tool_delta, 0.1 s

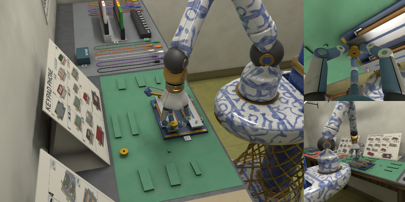R 68 715 789, 1 100 0, 73 0 68, 28, tips 0 -22 146, 19 11 147, -19 11 146. Base. Camera 768, -1 62 79, 100 1 0

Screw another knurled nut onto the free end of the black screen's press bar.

R500500500500500500494t500501501i498498500m503498501 B500500500
